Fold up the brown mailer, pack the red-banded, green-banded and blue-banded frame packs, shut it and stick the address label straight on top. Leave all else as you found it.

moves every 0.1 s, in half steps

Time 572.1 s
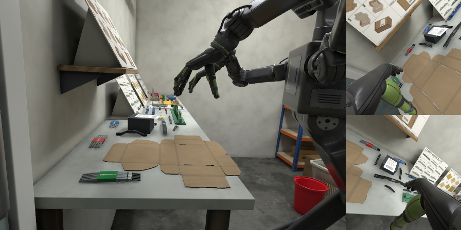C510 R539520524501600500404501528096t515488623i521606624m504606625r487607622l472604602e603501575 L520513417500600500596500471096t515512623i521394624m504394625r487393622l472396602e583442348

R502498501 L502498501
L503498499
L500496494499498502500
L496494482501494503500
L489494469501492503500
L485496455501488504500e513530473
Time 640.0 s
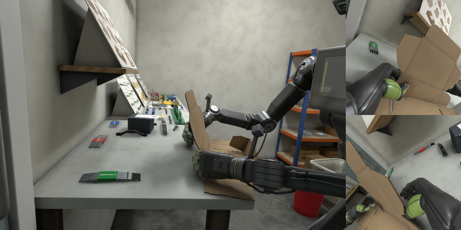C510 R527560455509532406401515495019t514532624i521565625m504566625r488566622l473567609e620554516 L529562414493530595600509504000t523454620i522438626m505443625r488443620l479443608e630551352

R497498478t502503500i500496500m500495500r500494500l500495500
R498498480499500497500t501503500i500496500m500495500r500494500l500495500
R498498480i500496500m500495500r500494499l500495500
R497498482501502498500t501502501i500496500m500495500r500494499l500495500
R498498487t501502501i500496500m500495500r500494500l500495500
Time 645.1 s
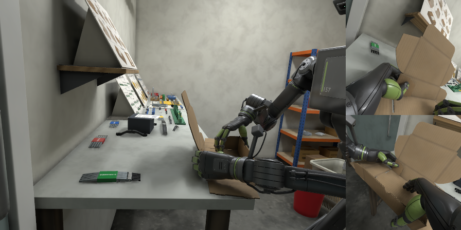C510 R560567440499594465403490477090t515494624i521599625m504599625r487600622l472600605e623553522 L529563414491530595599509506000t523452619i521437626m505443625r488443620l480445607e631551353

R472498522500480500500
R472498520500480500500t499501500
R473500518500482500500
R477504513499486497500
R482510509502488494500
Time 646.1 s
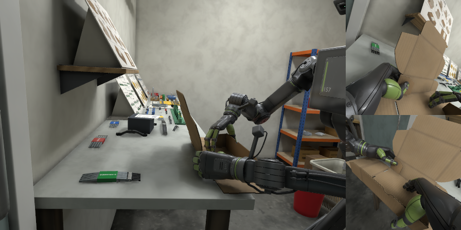C510 R553568446509594467408496461091t515492624i521599625m504599625r489601621l472600605e616546528 L529563414490530595599509507000t523452619i521437626m505443625r488443620l481445607e631552353

hold
R499516497t499506502r498499501 L507524504
R499508497501498496500t499508502r498498501 L503516503499500496500
R496502499501500498500 L497508503501500498500
R498498499t500508501r499497501 L491504501500500500500
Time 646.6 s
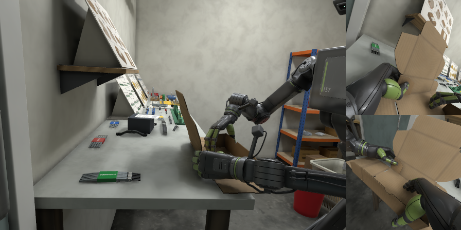C510 R553568446509594467408495461088t514496625i521599625m504599625r487601622l472600605e616546529 L528562414490530595599510508000t523453619i521437626m505444625r488444620l480446607e631552353

R505496497499500497500t500506501r499497501 L485500499
R509496499t500503500 L482500498
R513498500t500499500r500498500 L482500498
R510506501t500498500 L491500497i499522491r500501500l496498501
R506514500t500496499
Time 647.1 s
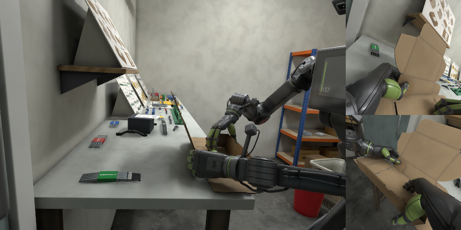C510 R554568446509594467408495461086t515498625i521599625m504599625r487599622l472600605e617547529 L524562414490531595599510508000t523453620i521437626m505444625r488444620l478446608e627551355

R502520501t500496499r500499500
R502526501r500499500 Lt497480489i499520492m499508496l497498501
R504524499t500497500 Lt496487493i499516494m499506497r500500501
Rr498500501 Ll497498501
L498500499t496487493l498498500
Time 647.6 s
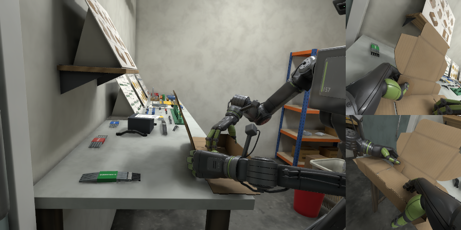C510 R554569446506594466408492461092t515492624i521599625m504600625r489599621l472600605e619547529 L524562414490531595599510508000t522454620i520438625m504444625r488445621l477444608e627551355

Rt501501500r498500502 Lr500501500l499498500
R504520499r497500502
Lt497489495i500511496m500504498l500498500
Rt500501499r497501501 L499498502t499496499i500504499m500501500l500499500
Rt500501500r496501501 Lt500501500i500499500m500499500r500498500
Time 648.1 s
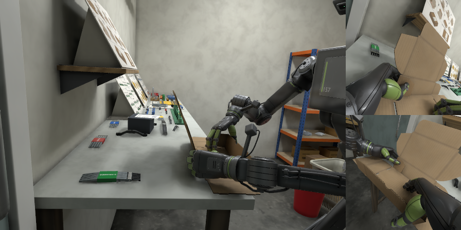C510 R554569446505594466408491462090t516494624i521599625m504599625r489599621l472600605e619547529 L524562413490531595599509508000t522454620i520437626m504444625r488445621l477443608e627551355

L499498502t500503500i500497500m500497500r500496500l500498500
Lt500505500i500495500m500495500r500495500l500496500
Rr496501501 L499498502t496523503i500484499m500484500r500482501l498482501
R503522499t499500500 Lt494539503i501474499m500479500r500476501l497474502
Lt492540501i501474498l497480501
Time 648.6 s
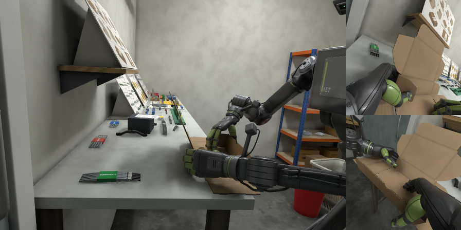C510 R554569446505594466408491461090t515494624i521599625m504599625r488599622l472600605e619547529 L524562414490530595599510507051t518485624i520414625m503424625r488423622l475419610e627551355

L499500497499500497500t496517500i501489499m500488500r500489500l498490499
Rr496502501 L497496484496502486500t499500500i501502500l499496499
L494492468496502473500t500495501i500509501l499497500
L494492454493502470500t500499501i500504501r500499500
L495494444492502474500t500491501i500507501m501502500l499500500e484458453
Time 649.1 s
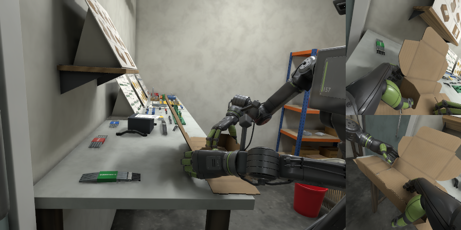C510 R554569446505594466408491461090t515494624i521599625m504599625r488599622l472600605e619548529 L524560407497536593600492506063t515493624i521413625m503416625r488416622l474413609e624545348

Rr495502501 L503494427489500488500t501484499i500509500m501504499
L510492413485496499500t501483499i500509500
L517486411482496504500t500506500i500498500m500498501
Rr496503500 L525482424479498506500m500496501
Rr496503500 L542472455473502504500i500495500
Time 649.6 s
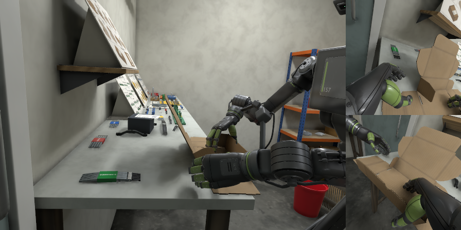C510 R554569446505594466408491461090t515494624i521599625m504599625r487599622l472600605e619548529 L529558385495550586599494510057t515489625i521417626m504416625r488415622l472413609e629537335

L559462486470506503500
L568458504466508501500
Rr496504500 L571460509465508499500
L571464513466506501500
Rt501500500 L572472518466504506500
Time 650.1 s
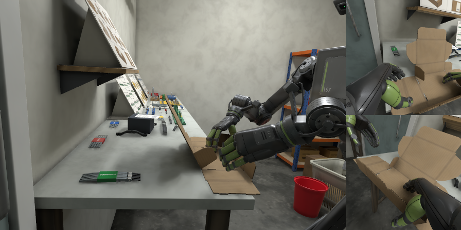C510 R554569446505594466408491461090t515494624i521599625m504599625r487600621l472600605e619548529 L548548386497575566600499506060t515491625i521416625m504415625r488415622l472413609e640525320

L574484525466502508500
Rr497503501 L577494530467502510500
L578498532467500510500
L577504534468500508500
L574522537468500502500
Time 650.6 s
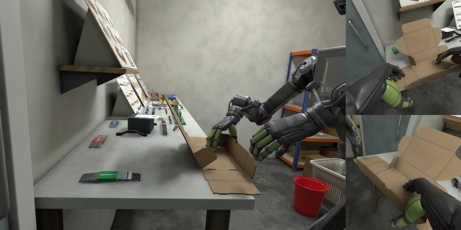C510 R554569446505594466408491461090t516494624i521599625m504599625r487600622l472600605e619548529 L570548392489591540599509505060t515491625i521416625m504415625r488415622l472413609e647520315

Rt499500500 L566538537470500494500
Rr497503500 L539528523481500494500
L510510508492500497500
hold
hold
hold
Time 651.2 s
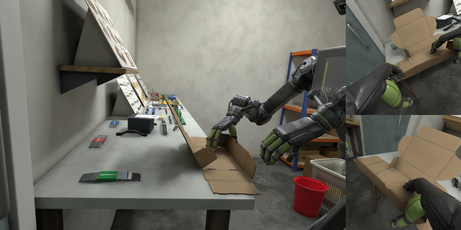C510 R554569446505594466408491461090t515494624i521599625m504599625r488600622l472600605e619548529 L578553395491595529600508504060t515491625i521416625m504415625r488415622l472413609e646525318

hold
L494502500
Rt500501500 L492502499
hold
L496500501
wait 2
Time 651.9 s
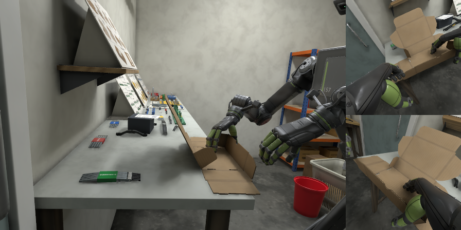C510 R554569446505594466408491461089t515495624i521599625m504599625r488600622l472600605e619548529 L577553395491595529600508504060t515491625i521416625m504415625r488415622l472413609e646526319

L494526500499500508500
Rt500499500 L492550499498500518500
L494562500499500523500
L492558499499500523500
L484544499499500516500e523516508
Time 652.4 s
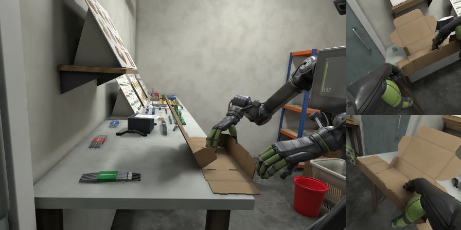C510 R554569446505594466408491462090t515494624i521599625m504599625r487600621l472600605e619548529 L575566395476593528597524504060t515491625i521416625m504415625r488415622l472413609e654530320

Rr497502500 L468526500499500510500
L453508503500500500500
L443496506501500490500
Rt500501500 L444488517501500484500
Rr497499501 L450484530501500479500i500499500
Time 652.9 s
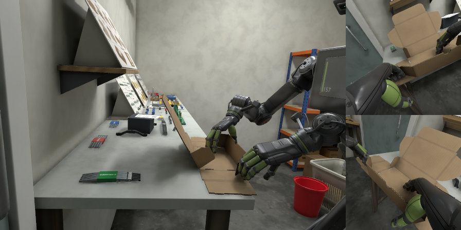C510 R554569446505594466408491461090t515494624i521599625m504600625r487603621l472600605e619548529 L563566398481594528598518504059t515491625i521417626m504415625r488415622l472413609e646534324

Rr497498502 L463482542501500479500
L477482551501500479500i500498500
Rm500498501r497497502 L493482554500500481500
Rm500499500 L504482552501500484500
Rr497496501 L506488534501500490500i501499500
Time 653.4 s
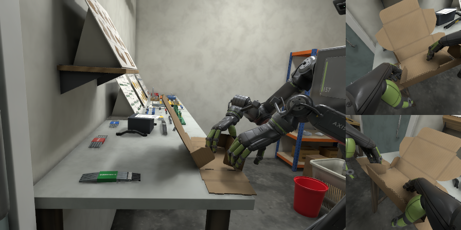C510 R554569446505594466408491461089t515495624i521599625m504599625r487602621l472600605e619548529 L560562411498596529600501504061t515491625i520415625m504415625r488415622l472413609e629538336

L503496511
Rr497496501
Rr497495502
Rt500499500m500501500 Li501501500
Rr497494502
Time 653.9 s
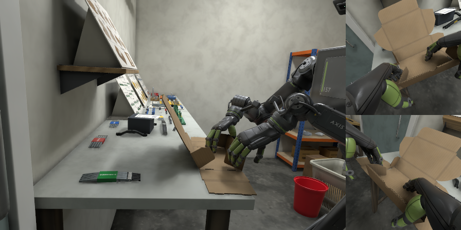C510 R554569446505594466408491461090t515494624i521599625m504599625r487602621l472600605e619548529 L560562411498596529600500504061t515491625i521414625m504415625r488415622l472413609e627539337

hold
Rr497493502 L500500500i500502500
Rt500501501
Rr497493502
Rt500502501r497492502
hold
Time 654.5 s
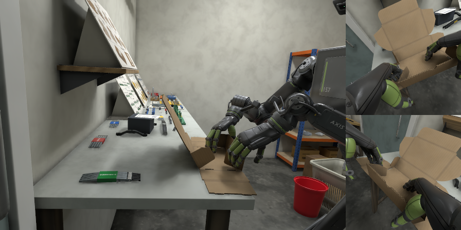C510 R554569446505594466408491461091t515493625i521599625m504600625r487602621l472600605e619548529 L560562411498596529600500504061t515491625i521415625m504415625r488415622l472413609e628539337

Rt500501500i500498500m500499500r499490501l500496502 Li500503500
Rt500505501i500496501m500497501r500491501l500495502 Lt500499500i500502500m500501500r500501500l500501500
Rt500509502i500494501m500496501 L501498503501500498500t500496500i499500500m500505500r500505500l500505500
Rt500507502i500496501 L503498509
Rt500503500r499492501l500499501 L504498512499500496500t500496500m500505500r500505500l500504500
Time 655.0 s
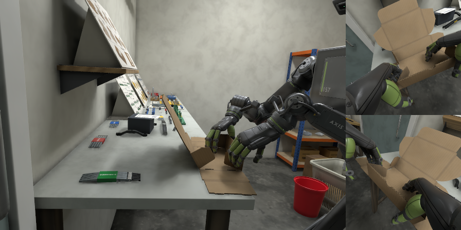C510 R553569446505594466408491461081t515500626i521593626m504599625r488601621l472594607e619547529 L561562412499596529600499505056t515488625i520414625m504419625r488419622l473417609e627539337

Ri500501500 L505496510499500496500t500496500i501500500m500505500r500505500l500505500
R508520501503500491500 L502496507501500496500t500496500i501500500m500505500r500505500
Rt500498500 L501500504t500496500m500505500r500505500l500505500
Rt500498500r499491501l500499500 L497500503t500496500m500505500r500505500l500505500
Rt500498499 L497500503499500497500t500496500m499500500r500505500l500505500
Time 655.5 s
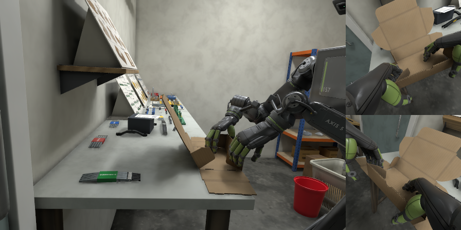C510 R553569446505594466408491461082t515499626i521594626m504598625r488600621l472593608e619548529 L561562413502596530600497505047t515482625i521414625m504426626r488427622l473425609e626539339

Rt500498499i500501499 L496500501499500496500t500496500m500499500r500506500l500505500
L494502500t500496500r500506500l500505500
L491502501t500495500r500506500l500505500
Rr499491501l500499501 L491500501501500498500t500495500r500506500l500505500
Rt500499500 L491500501t499495500r500506500l500505500e489492501
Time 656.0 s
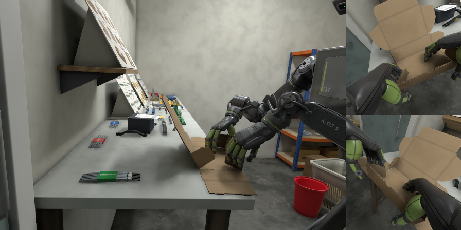C510 R553569446505594466408491461085t515497625i521595625m504598625r488599620l472593608e619547529 L559563413504595529600494505041t516476625i521414625m504425626r488436622l473433609e624539340

L493500502501500498500t499495500r500506500l500505500
L497502503498500499500t500495500r500506500l500505500
L502500507493500502500t500495500r500506500l500505500
L505500510491502503500t500495500r500506500l500505500
L505498510491502503500t500495500r500505500l500505500
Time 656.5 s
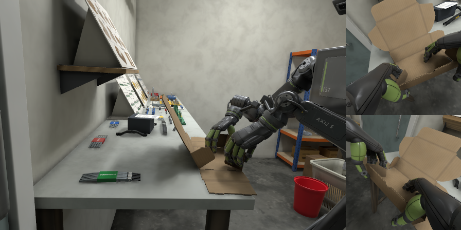C510 R553569446505594466408491461086t515496625i521595625m504598625r488599620l473592608e619548529 L558563414504597526600495505034t515468625i521414625m504425626r488445622l473441609e622538341

L506500508492500504500t500495500r500501499l500505500
L506500508495500503500t500495500l500505500
L506500508496500501500t500495500
Lt500495500
Lt501492497i500504500m500503499r500488500l498489501
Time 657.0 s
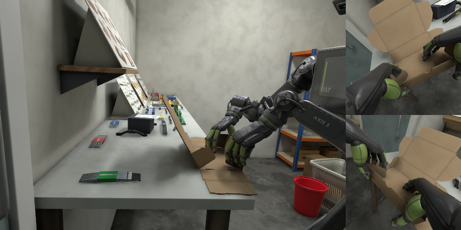C510 R553569446505594466408491461086t515496625i521595625m504598625r488599620l473592608e619548529 L559563415502598521600497505027t515462625i521414625m504425626r487444622l473447609e620539343

Lt503478490i500513499m500507498r500481499l500476500
Lt505467481i499520498m500511497r501484499
Rt500498499i500504500m500502500r499501501l500508497 Lt506468480i499519497m500510497
Lt505476486i500513497m500512496r501505499l500499499
Rt500499500r499501502 Lt505480489i500511498m500514496r500504499l500503500
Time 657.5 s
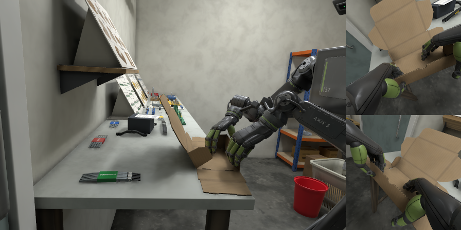C510 R554569446505594466408491461090t515495624i521599625m505601625r489600620l473596606e619548529 L559564416503598521600496505002t514446618i520429624m504430624r488427621l473424609e620539343

Rm499498501r498500502 Lr500504500
Rr498499502 Lt506479488i500511497m501514495r500503500
R500500500500500500500 L500500500500500500500t506477488i500512497m501515495l500502500
Rm499497501r497498502 Lt506477487r500504499
hold
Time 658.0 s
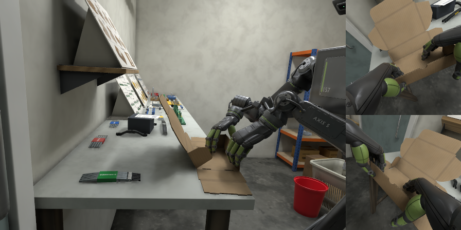C510 R553569446503594466408489462089t515494625i521599625m504599626r487600622l473598606e619548530 L559564416502598521600497505001t515447621i521430624m504431625r488431621l473428609e620539343

Rm500500499r499499500 Lt505476486i500513496m500516494l500502500
hold
R504506499500500494500 L503498499
R508514501502498488500r500499500 L504496499
R510522501503498486500r500498500 L505494497501500498500t505477487i499513496r500504499
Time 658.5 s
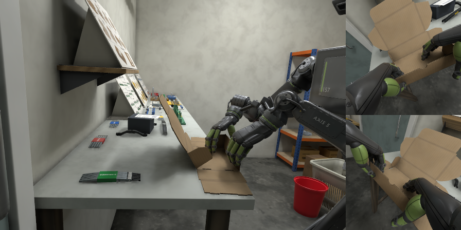C510 R554569446506594466408492461089t515494625i521599625m504599625r488602621l473598606e619547529 L559564416502598520600497505001t515447621i521430624m504431625r488431621l473430609e620539343

hold
R509522499m500500501r499495501 L501496498500500500500
hold
Rr498494502
Rr498493502
Rm500499502
Rr498492502
hold
R509520499r498491502 Lt506477487i500514496m501517493
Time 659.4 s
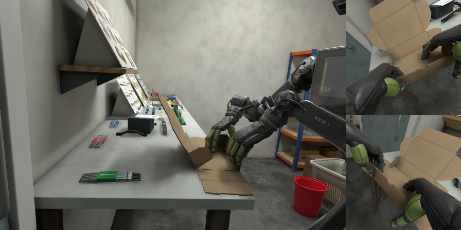C510 R554569446506594466408492461090t515494625i521599625m504599625r488602621l473598606e619547530 L559564416503598521600496504001t514447621i520430624m504431625r488432621l473430609e621539343

R507514498503498491500 L500498500
R506506500503500492500r498491502 L504498501
R504500499499500496500r498491502 L507498504500496500500
R504498501 L511498506500494500500
R503498505501494496500 L514498509500494500500t505477488r500504499
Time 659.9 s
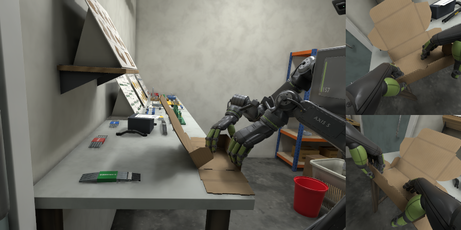C510 R554568446506594466408492461089t515494625i521599625m504599626r486598622l473598606e619547530 L560564416502598521600496506001t515448622i521431624m504432625r488432621l473430609e621539344

R504500508501492496500m500500499 L513498511500494500500
R504500508499492497500 L513498511
R502502507499490497500r500497500 L510500508500496500500
R502502507501490498500r500498500 L505500504
R503506505501492498500r501500500
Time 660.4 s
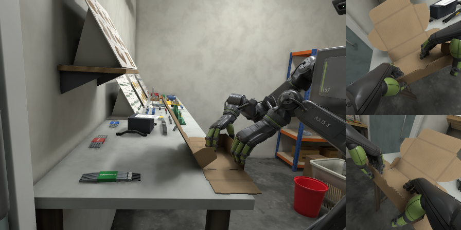C510 R554568448510594467412492453089t515494625i521599625m504599625r487596622l473598606e618545532 L563564418501598521599496509001t515448622i521431624m504432625r488433621l473430609e621541345

R504518501r500501500
R504526501
R506526500r500503500
Rr499503501 Lt505476487i499514496m500517493l500501500
Rr498504501 L499500502
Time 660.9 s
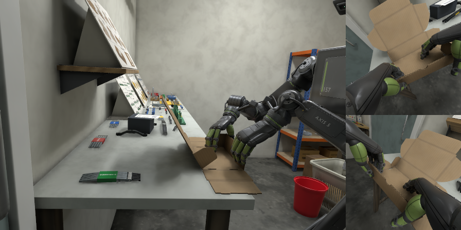C510 R554569449507594466413489453089t515494625i521599625m504599625r489597621l473598606e619545533 L563563418501598521599497509001t515448622i521431624m504432625r488433621l473430609e621541345

Rr497504501
Rt500504500i500495500m500495500r498497501l500496502 Lt504485493i500509498m501511496r500502499
Rr498496500 Lt501497499i500502500m501502500r500501500
Rt500504500i500495500m500495500 Lt500502500i500498500m500498500r500498500l500498500
Rt500503500 Lt500504500i500496500m500496500r500496500l500495500
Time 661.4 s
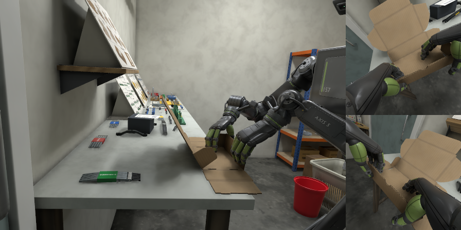C510 R553569448507594466413489453080t515499625i521593625m504595625r489595620l473594607e619545533 L563563418501598521599496509006t514450623i520429624m504430625r487432621l473429609e621541345

Rt500506500i500496500 L500500500t500511500i500492500m500492499r500493500l500491500
Rt500517501i500491501m500494501r498494501l500497501 Lt501525501i501491501m500492500l500496500
Rt501526499i500486500m500491500 Lt501522501i501491500m500497500r500499501l500502500
Rt500517500i500492500m500493500 Lt500514501i501494500m500503500r500504501l500505500
Rt500508498i500493499m500488500r498487501l500492501 Li501496500m500507500
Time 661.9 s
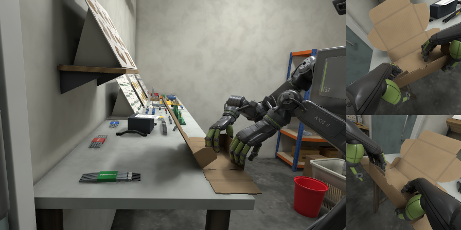C510 R553569448507594466413489452053t516518625i521580626m504593625r489594620l473591609e619545533 L563564418502598521599496510039t515475624i521416625m504424625r487429622l473427610e621541346

Rt500504498i500494499m500486500r499482501l500487501 Li500501500m500508500
Rt500502499i500496500r499481501 Li500506500m500508500
Rt499501499i500500501m499491500l500495500 Li500509500
R510522501t499500500i500502500 Li500510500m500505499
Rt499500500i500502500m499496500 Li500509500
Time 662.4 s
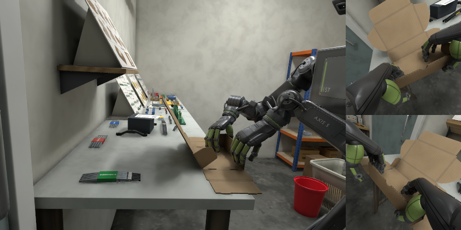C510 R553569448506594465413488452051t516514624i521577625m504584625r488591621l473578609e619545533 L563564418502598521599496510032t515476624i521426625m504431626r487430622l473428610e621541346

Rt499500500i500502500 L502488501
Rt499499500 L502464501
R511508504i500501500 L500442500
R511470504503500491500 L499434502
R506432506500502494500t500501500m500498500r499487500l500498500 L496442507m500499500
